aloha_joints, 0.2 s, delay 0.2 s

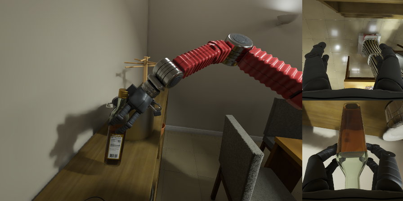R joints -53 147 52 92 -94 38 139, 699 -166 238, 68 20 -71, -28 96 0, 55, tips 20 -36 146, 18 35 146, -18 26 145, -18 -27 145. L joints 77 71 -55 116 -85 110 -46, 408 379 180, 0 0 -100, 0 -100 0, 126, tips 18 74 147, 18 -74 147, -18 -74 147, -18 74 147. Torso joints 493. Camera 523 222 485, 14 -92 -37, -99 -17 4
[1.337, 1.244, -0.964, 2.024, -1.489, 1.926, -0.801, 1.00, 0.018, 0.074, 0.147, 0.018, -0.074, 0.147, -0.018, -0.074, 0.147, -0.018, 0.074, 0.147, -0.928, 2.561, 0.903, 1.605, -1.644, 0.655, 2.419, 0.43, 0.020, -0.036, 0.146, 0.018, 0.035, 0.146, -0.018, 0.026, 0.145, -0.018, -0.027, 0.145, 0.493]

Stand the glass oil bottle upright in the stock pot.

[1.335, 1.247, -0.964, 2.027, -1.490, 1.923, -0.801, 1.00, 0.018, 0.074, 0.147, 0.018, -0.074, 0.147, -0.018, -0.074, 0.147, -0.018, 0.074, 0.147, -0.821, 2.536, 0.972, 1.522, -1.467, 0.816, 2.264, 0.32, 0.018, -0.003, 0.135, 0.019, -0.012, 0.126, -0.018, -0.009, 0.130, -0.018, 0.009, 0.129, 0.494]
